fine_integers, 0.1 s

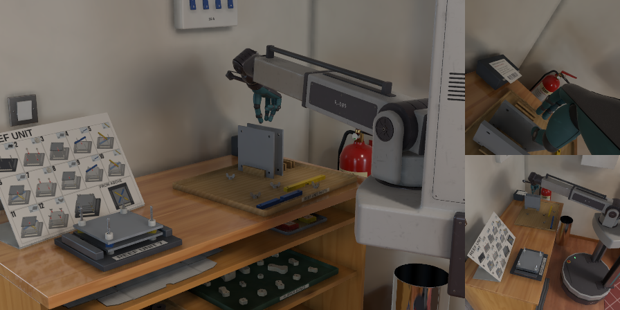R 638 -502 196, 0 1 -100, -28 -96 -1, 22, tips 15 29 122, 24 66 123, 6 66 123, -9 31 78, -18 32 70. Base. Camera -214 1448 627, 43 -87 -25, -90 -45 -1
63753,-50171,19616,-31041,4462,32,2203,1543,2916,12231,2362,6625,12275,624,6613,12250,-892,3099,7844,-1793,3227,6978,0,0,0

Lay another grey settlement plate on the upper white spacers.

63748,-50483,19120,-31062,4560,15,2226,1526,2908,12240,2365,6566,12242,625,6545,12231,-896,3078,7766,-1761,3288,7056,-1,-1,-2
